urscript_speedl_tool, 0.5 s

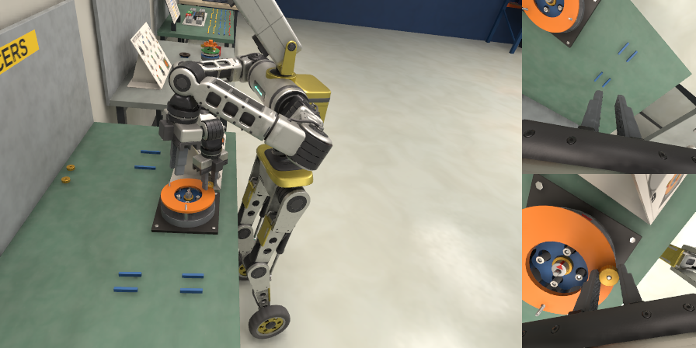R -88 728 970, 0 100 0, 69 0 72, 27. L -138 471 683, -10 99 -6, 52 0 -85, 20. Base. Camera 824, 7 56 82, 99 -12 0

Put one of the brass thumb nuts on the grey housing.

speedl(in_tool([0.000, 0.000, 0.000, 0.00, 0.00, -0.18]), a=5) # right
rq_move(158) # right
speedl(in_tool([0.000, 0.000, 0.000, 0.00, 0.00, 0.00]), a=5) # left
rq_move(208) # left
set_base([0.000, 0.000, 0.000])
